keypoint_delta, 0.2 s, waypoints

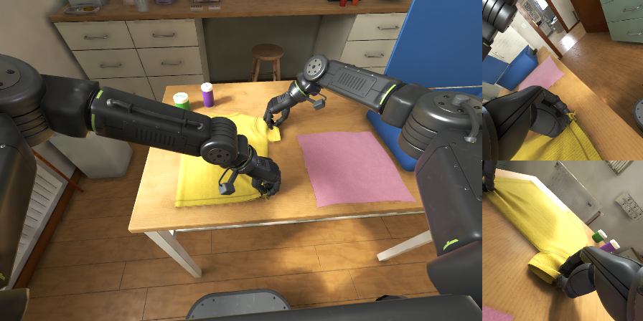R 112 447 497, 0 100 0, -100 0 1, 0, tips 14 42 99, 17 51 105, 4 49 104, -10 47 102, -23 48 92. L 58 447 254, 0 100 0, -100 0 -8, 0, tips 15 -41 100, 20 -51 105, 3 -47 103, -10 -46 102, -23 -47 92. Base. Camera 460, 0 79 62, 100 0 0

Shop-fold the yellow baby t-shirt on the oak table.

R498501500501501500501501500t504522485i499478490m500490496r500498500l500498500 L499501500500500500500500500t502477485i496523490m500508497r500502500l500502500 B500500500
